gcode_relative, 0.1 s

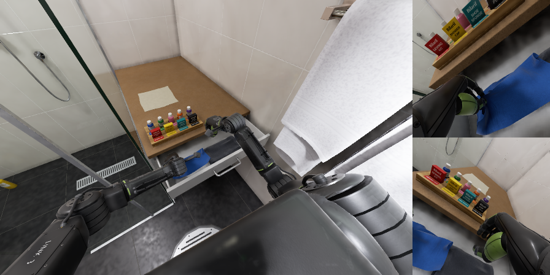R 525 -261 896, 17 3 -98, 98 9 17, 23, tips 15 28 124, 21 66 125, 4 66 125, -13 66 122, -27 68 109. L 497 -50 739, 3 -3 -100, -99 -13 -2, 0, tips 18 -50 122, 20 -63 125, 4 -42 122, -13 -50 122, -28 -52 109. Base. Head -25 50. Camera 93 -34 1439, 58 -27 -77, -42 -91 0

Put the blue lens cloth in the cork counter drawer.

T1 G91 G1 X0.0 Y0.0 Z0.0 A0.0 B0.0 C0.0 S22.8
T2 G91 G1 X-0.5 Y0.1 Z4.8 A0.2 B-1.0 C-0.2 S0.0
